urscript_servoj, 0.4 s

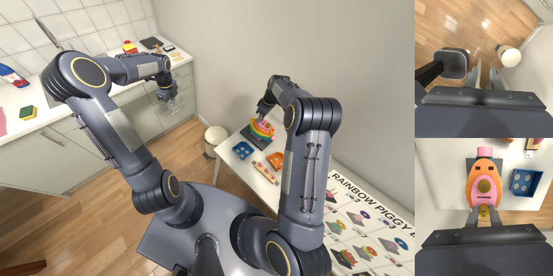R joints -29 62 -29 58 7 68 122, 609 -65 157, 0 0 -100, -93 37 0, 24. L joints 34 25 21 86 -30 68 86, 469 401 219, 0 0 -100, 100 0 0, 29. Torso joints 590. Base. Camera 38 27 749, 49 19 -85, 37 -93 0
servoj([-0.5035, 1.0845, -0.5081, 1.0159, 0.1174, 1.1820, 2.1363]) # right
rq_move(199) # right
servoj([0.5848, 0.4343, 0.3619, 1.5051, -0.5293, 1.1847, 1.5031]) # left
rq_move(189) # left
set_torso([0.590])
set_base([0.000, 0.000, 0.0000])

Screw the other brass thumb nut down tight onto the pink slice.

servoj([-0.5404, 1.1026, -0.5967, 1.0190, 0.2015, 1.1868, 2.5221]) # right
rq_move(175) # right
servoj([0.5849, 0.4337, 0.3620, 1.5061, -0.5291, 1.1842, 1.5033]) # left
